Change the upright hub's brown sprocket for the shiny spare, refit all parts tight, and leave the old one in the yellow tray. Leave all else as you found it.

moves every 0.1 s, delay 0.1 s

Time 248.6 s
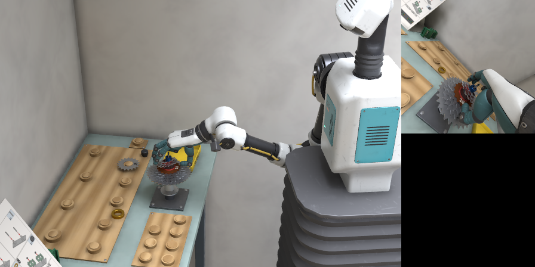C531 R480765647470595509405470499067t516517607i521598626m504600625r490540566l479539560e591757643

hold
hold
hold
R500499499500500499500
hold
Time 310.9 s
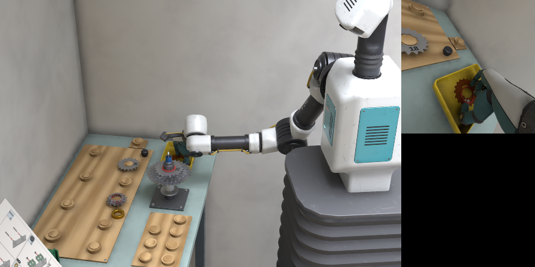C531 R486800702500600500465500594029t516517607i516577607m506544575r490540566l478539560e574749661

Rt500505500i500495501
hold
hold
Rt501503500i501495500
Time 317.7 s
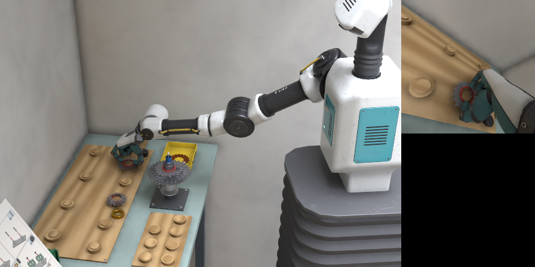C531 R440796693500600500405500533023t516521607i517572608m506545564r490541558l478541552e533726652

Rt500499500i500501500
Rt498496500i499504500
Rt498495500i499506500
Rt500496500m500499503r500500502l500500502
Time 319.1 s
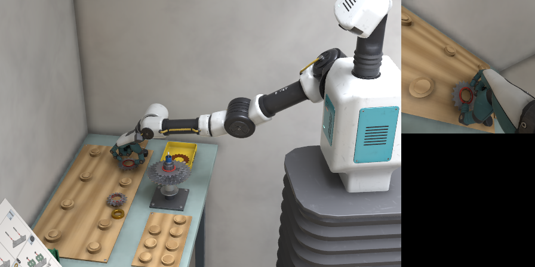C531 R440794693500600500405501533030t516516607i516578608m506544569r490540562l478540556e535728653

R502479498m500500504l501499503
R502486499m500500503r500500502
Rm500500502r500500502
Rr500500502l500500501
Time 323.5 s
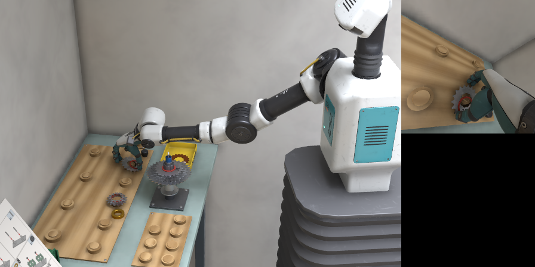C531 R441794692501600503415499552075t516502624i521592625m504591625r490540566l479539560e534729649

Rm500499500
hold
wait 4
Rt499498500i503501500m502502500
Rt499493500i503505500m502507500
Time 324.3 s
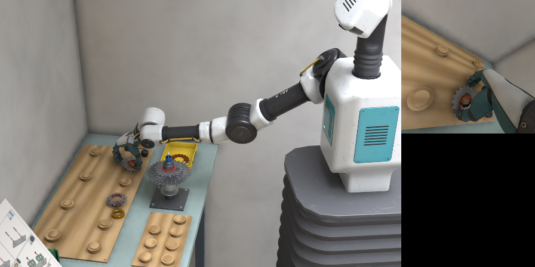C531 R441794692501600503415499552072t516504624i521591625m504590625r490540566l479539560e534729649

hold
Ri501504500
Rt500499500
hold
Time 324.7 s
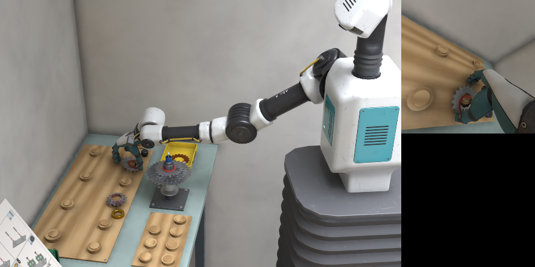C531 R441794692501600503415499552085t515497624i524596625m506597625r490540566l479539560e534729649

hold
R502494499
R502490499
R501487499
R501487499
R501490499
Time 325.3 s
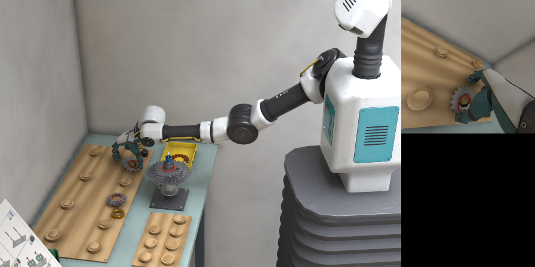C531 R441792691501600503415499552085t515497624i524596625m506597625r490540566l479539560e535730649

hold
hold
hold
R503496499501497502500t500505500i500494500m500495500
R505494499501494503500
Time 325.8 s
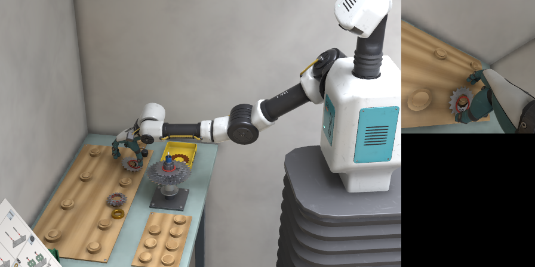C531 R441790691501600503415499552085t515497624i524596625m506597625r490540566l479539560e536731649

R509493499501489504500t500505500i500494500
R510491498501487506500t500505500i500496500m500495500
R511491497501485506500t500501500i500498500m500499500
R511491497500486506500t500513500i499493500m500494499r500500499l500500499
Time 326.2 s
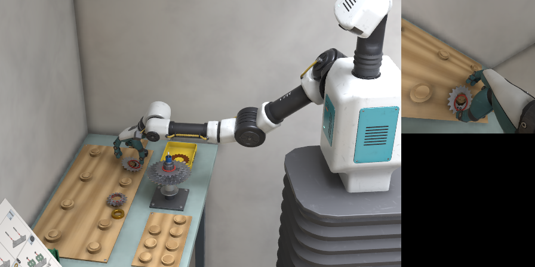C531 R443788691495600505408493539071t515504624i524589625m506590625r490540566l479539560e546737654

R509492497500488505500t500502500i500499500m500498500r500499500l501500500
R507494498500491504500t500511500i500494501m500494500r500500499l500500499
R504496498t500496500i500502500m501500500r500500501l500500501
R502497499499498501500i500502500m500501500
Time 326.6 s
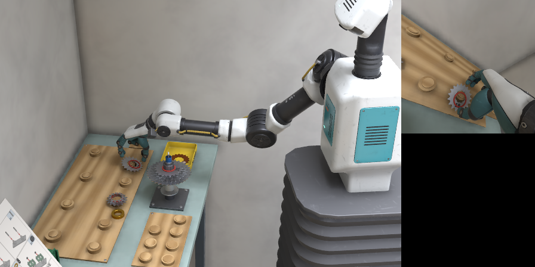C531 R446786691488599504404488526061t515510625i524586625m506587625r490540566l479539559e551740658

Rm500502500
hold
hold
R501503499
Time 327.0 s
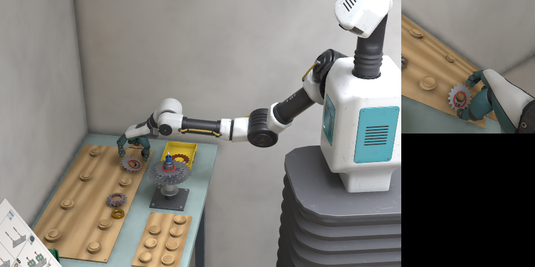C531 R446786690487599503404487525066t515507625i524587625m506587625r490540566l479539560e552740659

R501507499
R501509499
R501507499
R501505499
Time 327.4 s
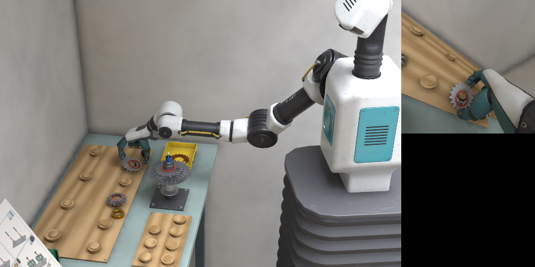C531 R446789690488599503404487525066t515506625i524587625m506587625r490540566l479539560e551740658

R501505499
R501504499
R501503499
R501502499
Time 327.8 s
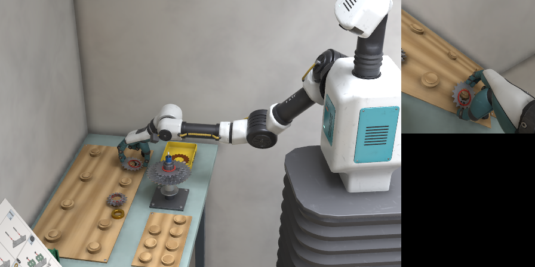C531 R446791690487599503404487525066t515506625i524587625m506587625r490540566l479539560e551740657

hold
hold
hold
R500498499
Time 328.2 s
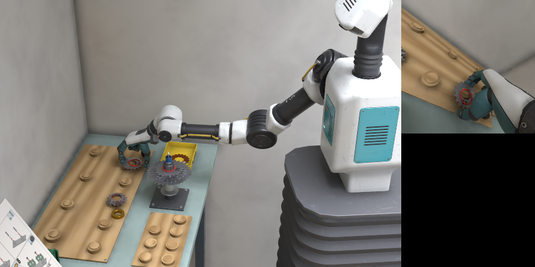C531 R446792690487599503404487525066t515506625i524587625m506587625r490540566l479539560e551740657

R499498499
R497498499
hold
R499498499
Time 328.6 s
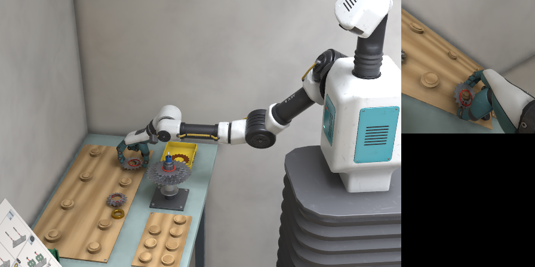C531 R445792690487599503404487525066t515506625i524587625m506587625r490540566l479539560e549739657

R500498499
hold
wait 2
R500498499
R499498499
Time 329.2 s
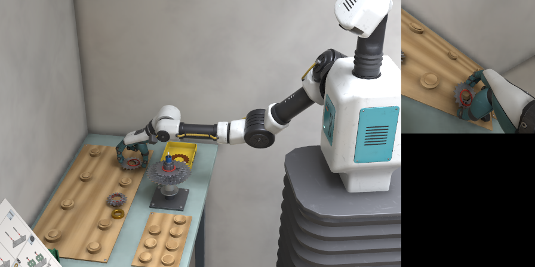C531 R444792690487599503404487525066t515506625i524587625m506587625r490540566l479539560e549739656

R498498500
R497498500
R497498500
R498498499
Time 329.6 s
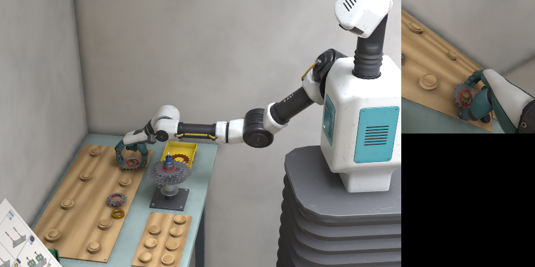C531 R443792691488599503404487525066t515506625i524587625m506587625r490540566l479539560e548738656

R498498500
R498498500
R498497500
R498498500
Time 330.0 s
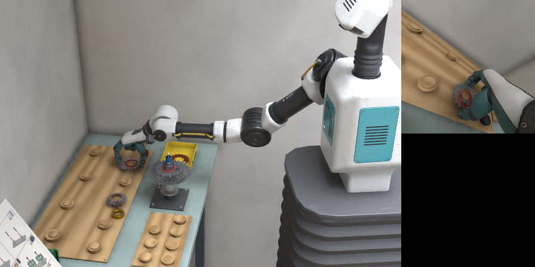C531 R442792691487599503404487525066t515506625i524587625m506587625r490540566l479539560e546737656

R498498500
R498498500
R499498499
hold
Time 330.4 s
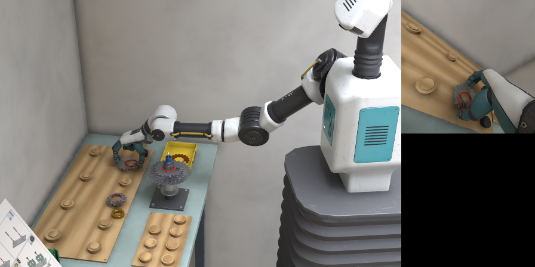C531 R441792691488599503404487525067t515505624i524587625m506587625r490540566l479539560e544736655

Rt500502500
hold
Rt500503500
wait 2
Rt500493500i500509500m500509500
R502497499t500492500
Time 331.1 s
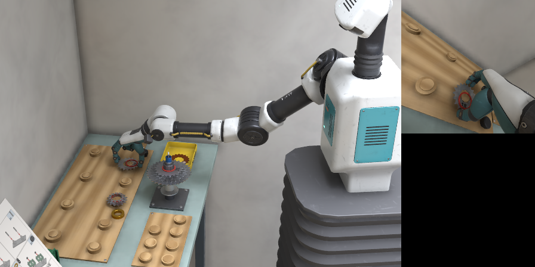C531 R441792691488599503404487525068t515505624i524588625m506588625r490540566l479539560e544736655

Rt500491500
Rt500497500
R501498500501500496500
R500499501501501493500
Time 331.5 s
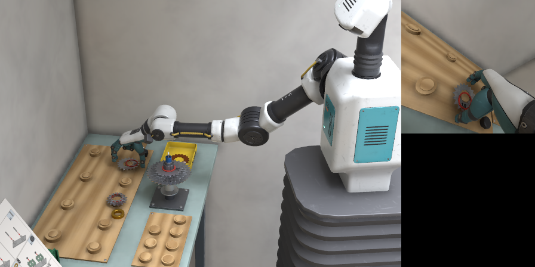C531 R441792691488599503404487525085t515496624i524596625m506596625r490540566l479539560e544736655

R498499501501501491500
R499501501500501491500
R500502500
R501502499
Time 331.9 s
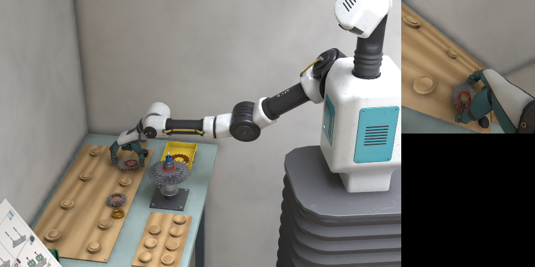C531 R441793692499600504403498526085t515497624i524596625m506596625r490540566l479539560e538731654

R502501499
hold
R501498499
hold
hold
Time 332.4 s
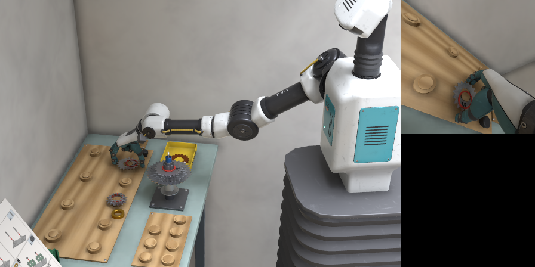C531 R441794692500600503403499526085t515497624i524596625m506596625r490540566l479539560e536729653

hold
Rt501504500i497498500m498497500
hold
hold
hold
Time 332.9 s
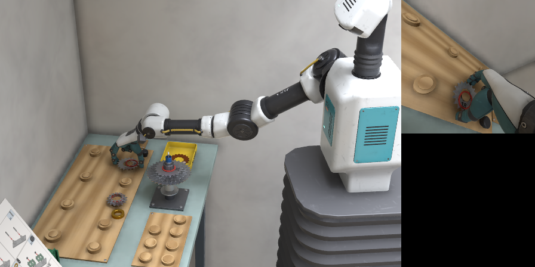C531 R440794692500600503403499526078t516501624i521594625m504594625r490540566l479539560e536729653

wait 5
R501497499498502500500
R500497498496503501500
hold
R501498499
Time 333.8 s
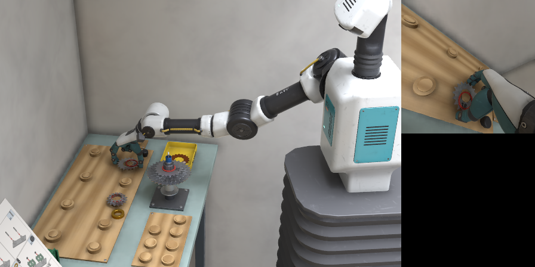C531 R440794692499600500404499528078t516501624i521594625m504593625r490540566l479539560e536729653

R501498499500501500500
hold
hold
hold
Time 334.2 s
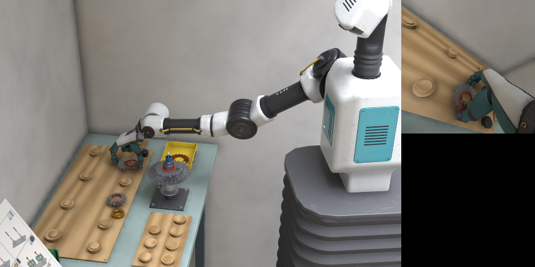C531 R440794692499600500404499529078t516501624i521594625m504593625r490540566l479539560e535728653

R502498499t500503500i500496500m500496500
hold
Rt500503500
Rt501505500m500497500
Rt501507500i501498500m500496500
Rt501509500m500495500
Rt501510500i501497501m499494500
Rt500510500m499493500
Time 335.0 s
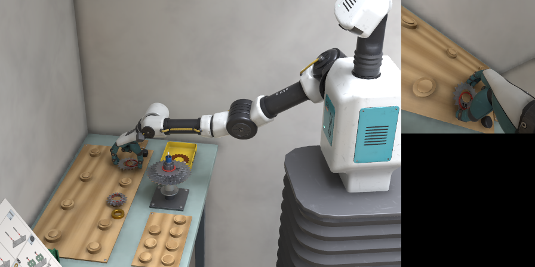C531 R440794692499600500404499529072t517503624i522591626m503590625r490540566l479539560e535728653

R501497499t500511501i499496501m500492500
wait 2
R502495499
R502492499
R502490499
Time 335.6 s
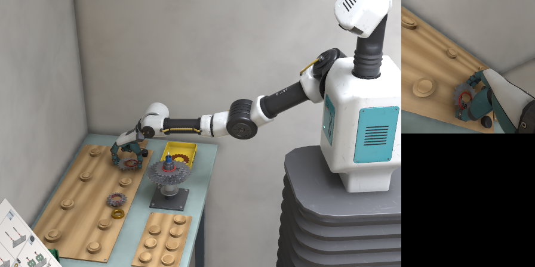C531 R440793692499600500404499529072t517503625i521591626m503590626r490540566l479539560e536729653

R501490499
R501492499
hold
hold
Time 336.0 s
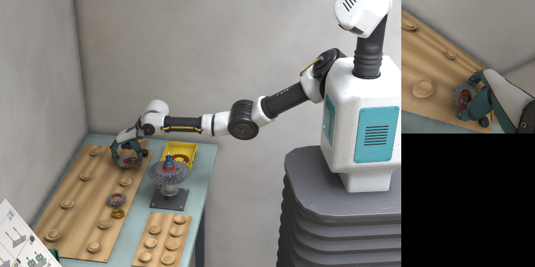C531 R440791692499600500404499529072t517503625i521591626m503590626r490540566l479539560e537729654

hold
R502490499
R502481499499499501500
R502470499
R502464499
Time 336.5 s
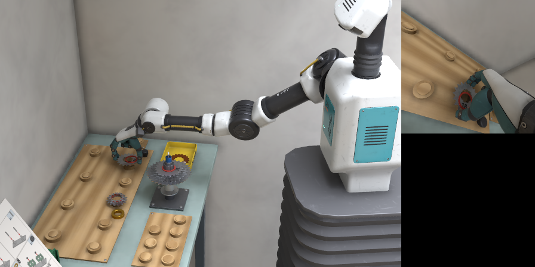C531 R440788691499600500404499529072t517503625i521591626m503590626r490540566l479539560e538730655

R504457496
R507455492
R512456487
R515458483
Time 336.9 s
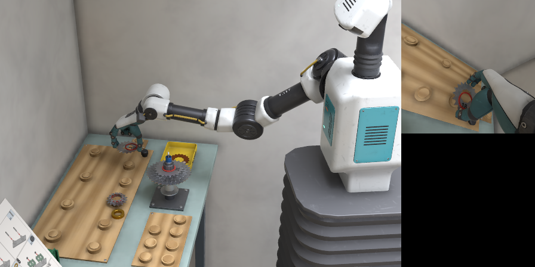C531 R441774691498600499404498528072t517503625i521591626m503590626r490540566l479539560e541732658

R519462479
R520464477
R522466475
R523468473499499500500
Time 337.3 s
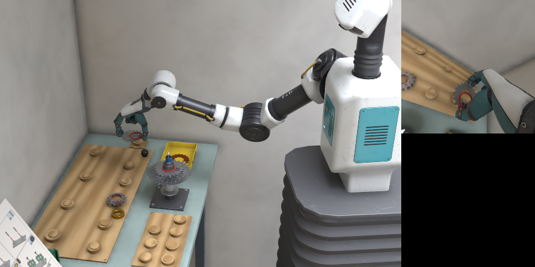C531 R447760683498600499404498528072t517503625i521591626m503590626r490540566l479539560e546735660

R525472471
R526477468
R527484466500500500500
R528490464
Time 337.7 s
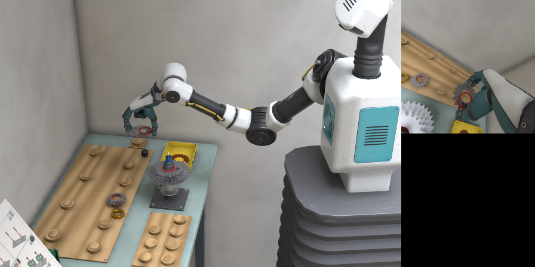C531 R457749672497600499404498528072t517503625i521591626m503590626r490540566l479539560e552741658

R529496463
R529498463
R529500464
R527500467
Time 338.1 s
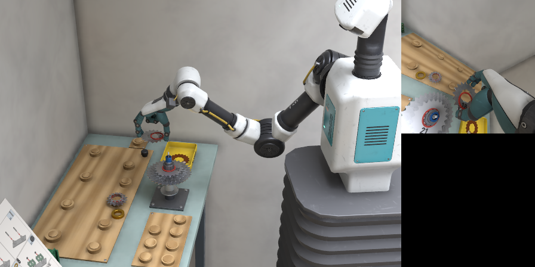C531 R467748660497600499404497528072t517503625i521591626m503590626r490540566l479539560e557746651

R522501473
R517503479
R510508487
R505513493
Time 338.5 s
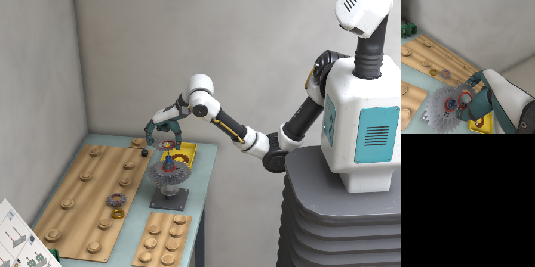C531 R476749649497600499404498528072t517503625i521591626m503590626r490540566l479539560e562752638

R502515497
R501514498
R501508499
R501503499
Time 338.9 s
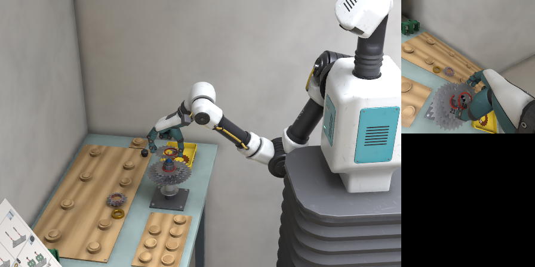C531 R476754648498600499404498528072t517503625i521591626m503590626r490540566l479539560e565753637

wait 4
R500498499
hold
hold
R500499499
hold
hold
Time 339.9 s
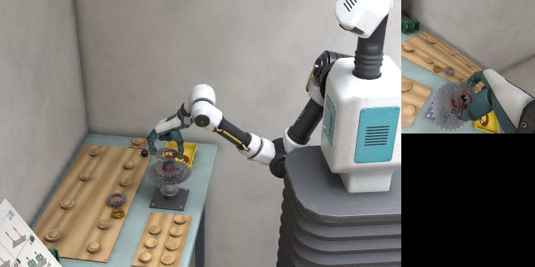C531 R476755648498600499404498528072t517503625i521591626m503590626r490540566l479539560e566753637

R504498498
R506498498
R508498498
R508498498
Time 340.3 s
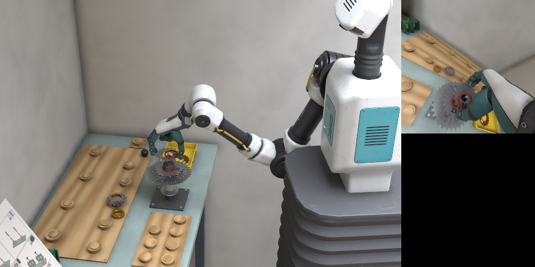C531 R477755647498600499404498528072t517503625i521591626m503590626r490540566l479539560e567754637

R509498498
R508499498
hold
hold
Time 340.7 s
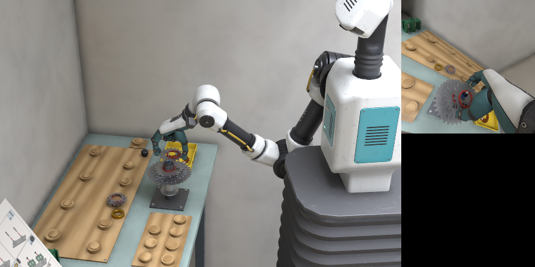C531 R480755647498600499404498528072t517503625i521591626m503590626r490540566l479539560e569754637

R497499499
R494499500
R492501500
R493502500
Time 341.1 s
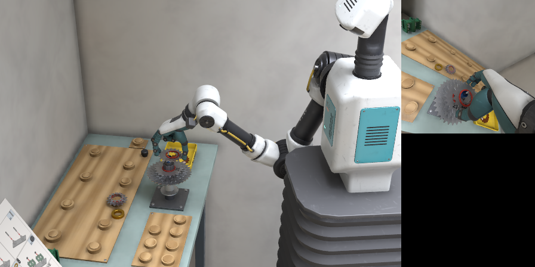C531 R479756647498600499404498528072t517503625i521591626m503590626r490540566l479539560e567754637

R496506499
R499507499
R501509499
R502508499
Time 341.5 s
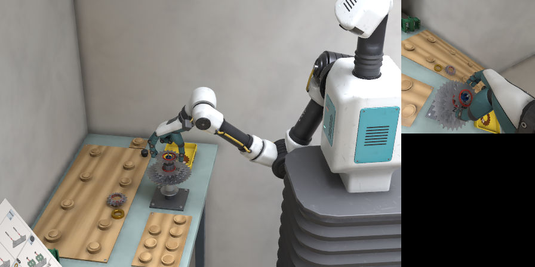C531 R477758647498600499404498528072t517503625i521591626m503590626r490540566l479539560e568754637

hold
R501501499
hold
hold
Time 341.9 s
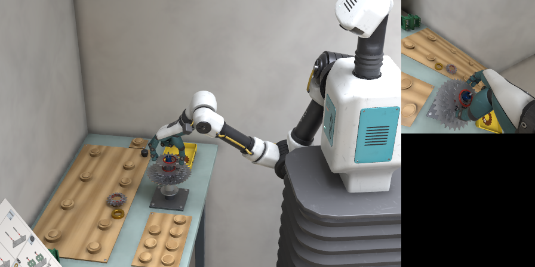C531 R477761647498600499404498528072t517503625i521591626m503590626r490540566l479539560e569755637

hold
R504498499
R506498498
R507498498
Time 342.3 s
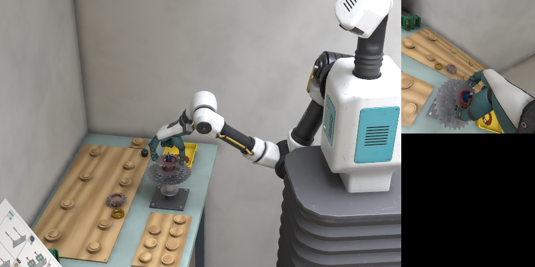C531 R478761647497600499404498528072t517503625i521591626m503590626r490540566l479539560e570755637

R506499498
hold
R502498499
hold
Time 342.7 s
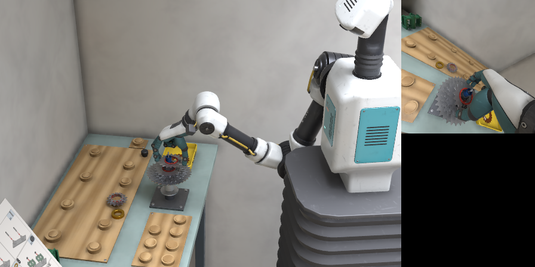C531 R480761647498600499404498528072t517503625i521591626m503590626r490540566l479539560e571755637

hold
R498498499
R496499500
R495500500
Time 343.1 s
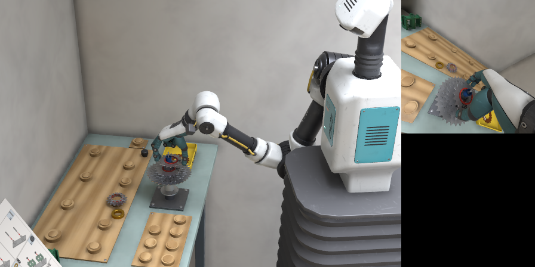C531 R479761647498600499404498528072t517503625i521591626m503590626r490540566l479539560e571755637

R496501500
R498502499
R500502499
hold
